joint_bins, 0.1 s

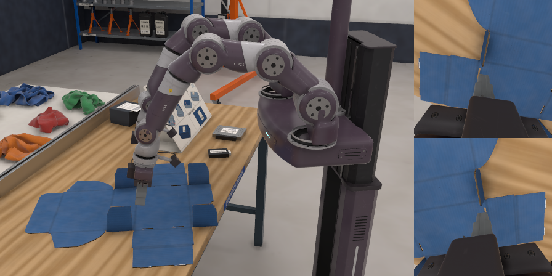R joints -8 48 24 80 -4 20 12, 533 -127 96, 15 0 -99, -1 -100 0, 0. L joints -10 47 25 78 -4 21 13, 536 111 98, 16 0 -99, -1 -100 0, 0. Torso joints 789. Base. Camera 466 1298 821, -10 -91 -41, -99 11 -1

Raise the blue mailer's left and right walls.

137 125 131 134 134 125 113 0 136 125 131 134 132 125 116 0 128 128 128 128
